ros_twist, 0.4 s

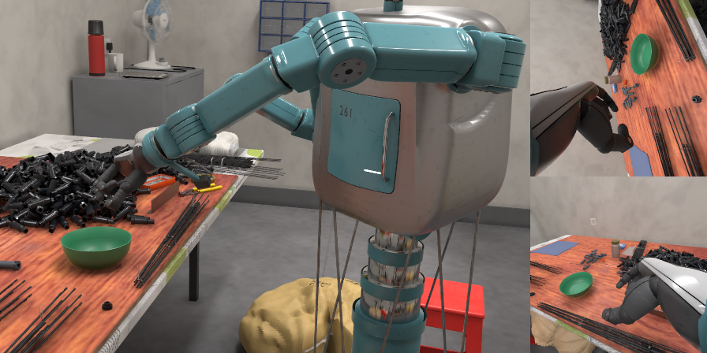R 315 -433 214, 46 49 -74, 73 -68 0, 31, tips 15 15 125, 15 78 125, 7 43 75. L 655 -117 204, 71 -4 -70, 5 100 0, 17, tips 17 -25 106, 17 -70 108, 6 -44 75. Camera 1037 902 553, -57 -78 -26, -81 58 4

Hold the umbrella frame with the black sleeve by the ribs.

right_twist: {linear: {x: 0.000, y: 0.001, z: -0.040}, angular: {x: 0.01, y: 0.02, z: 0.00}}
right_gripper: {position: 0.031}
right_thumb: {thumb_x: 0.000, thumb_y: 0.000, thumb_z: 0.000}
right_index: {index_x: 0.000, index_y: 0.000, index_z: 0.000}
right_middle: {middle_x: 0.000, middle_y: 0.000, middle_z: 0.000}
left_twist: {linear: {x: 0.003, y: 0.002, z: -0.045}, angular: {x: 0.00, y: 0.00, z: 0.00}}
left_gripper: {position: 0.018}
left_thumb: {thumb_x: 0.000, thumb_y: 0.000, thumb_z: 0.000}
left_index: {index_x: 0.000, index_y: 0.000, index_z: 0.000}
left_middle: {middle_x: 0.000, middle_y: 0.000, middle_z: 0.000}
